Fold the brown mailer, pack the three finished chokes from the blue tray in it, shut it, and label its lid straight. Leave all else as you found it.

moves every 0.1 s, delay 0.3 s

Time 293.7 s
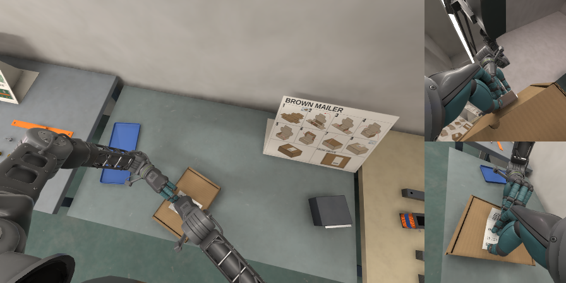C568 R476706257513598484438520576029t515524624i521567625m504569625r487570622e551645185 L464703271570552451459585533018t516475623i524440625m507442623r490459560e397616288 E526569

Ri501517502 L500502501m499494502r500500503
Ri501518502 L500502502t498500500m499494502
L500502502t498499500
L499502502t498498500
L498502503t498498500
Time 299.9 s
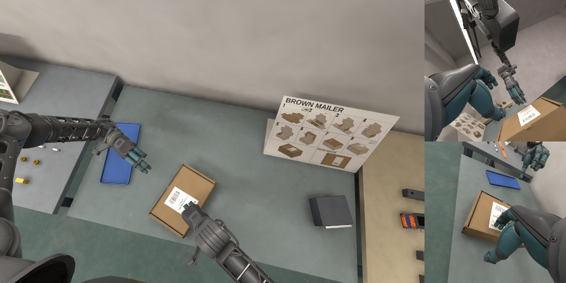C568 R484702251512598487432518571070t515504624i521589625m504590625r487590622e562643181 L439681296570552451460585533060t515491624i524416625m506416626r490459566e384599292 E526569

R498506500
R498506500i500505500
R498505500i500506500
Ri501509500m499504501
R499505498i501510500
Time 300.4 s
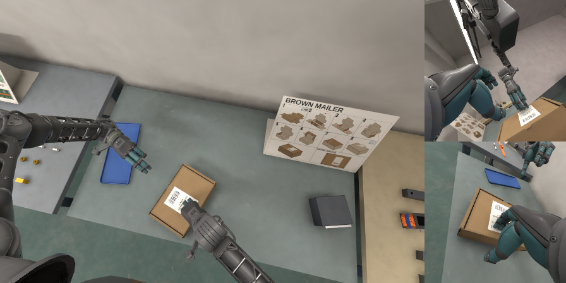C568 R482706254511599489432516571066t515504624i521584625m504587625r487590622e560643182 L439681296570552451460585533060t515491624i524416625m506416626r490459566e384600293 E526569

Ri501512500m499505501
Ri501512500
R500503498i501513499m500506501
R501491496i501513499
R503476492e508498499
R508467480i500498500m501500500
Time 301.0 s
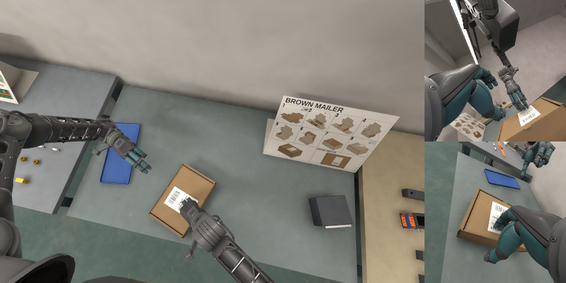C568 R482705254511599489432516571069t515504625i521588626m503589625r487590622e560643182 L439681296570552451460585533060t515491624i524416625m506416626r490459566e384600293 E526569

R515467466i499493501m500497500
R518469457i499493501
R519469456 L500500499
R519469458i500498500
R517471460
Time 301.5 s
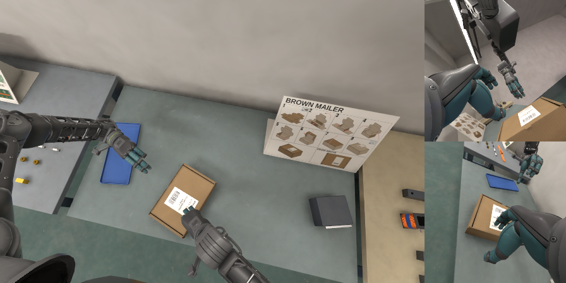C568 R488689239512599488432517571071t515504624i521591626m504590626r487590622e569640173 L439681296570552451460585533060t515491624i524416625m506416626r490459566e384599293 E526569

R511482474
hold
hold
R499500501
hold
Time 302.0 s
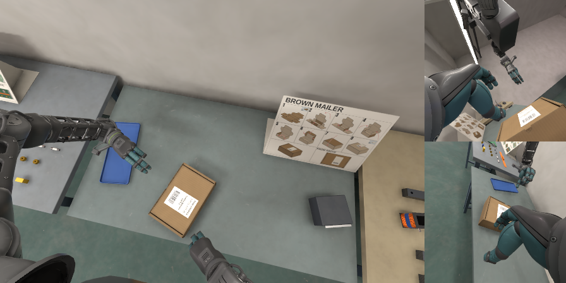C568 R494679225512599488432517571070t515504624i521589626m504590626r487590622e578634161 L439681296570552451460585533060t515491624i524416625m506416626r490459566e384599292 E526569

hold
hold
hold
hold
hold
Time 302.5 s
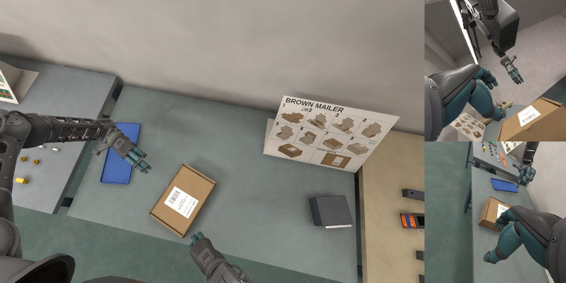C568 R494679226512598488432517571070t515504624i521589626m504590626r487590622e578634161 L439681296570552451460585533060t515491624i524416625m506416626r490459566e384599292 E526569

hold
hold
hold
hold
hold
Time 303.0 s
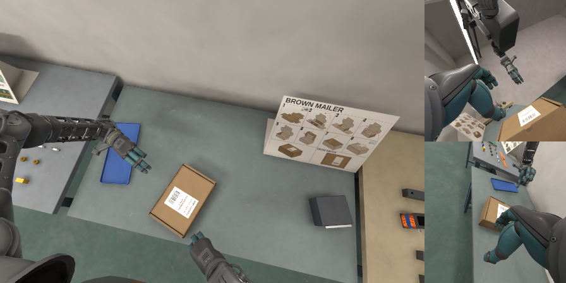C568 R494679226512598488432517571070t515504624i521589626m504590626r487590622e578634161 L439681296570552451460585533060t515491624i524416625m506416626r490459566e384599292 E526569

done
